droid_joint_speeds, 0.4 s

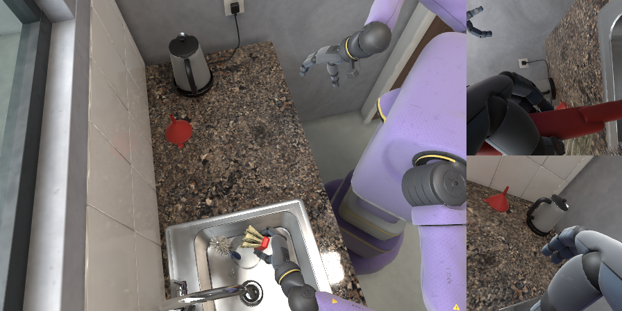R joints 117 4 -89 102 -102 93 -83, 410 60 1252, 0 0 -100, 100 0 0, 83, tips 17 -11 104, 26 92 107, 7 92 107. L joints 115 127 -113 110 -48 49 53, 319 548 1105, 78 15 -61, -28 95 -11, 28, tips 17 -16 106, 26 -60 106, 7 -60 106. Torso joints 444. Camera 248 679 1971, 30 -33 -90, -83 -55 -7

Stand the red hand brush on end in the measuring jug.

[0.00, 0.00, 0.00, 0.00, 0.00, 0.00, 0.00, 0.00, 0.000, 0.000, 0.000, 0.000, 0.000, 0.000, 0.000, 0.000, 0.000, 0.00, 0.05, -0.11, 0.07, -0.09, -0.18, -0.10, 0.84, 0.000, 0.000, 0.000, 0.000, 0.000, 0.000, 0.000, 0.000, 0.000, 0.000]
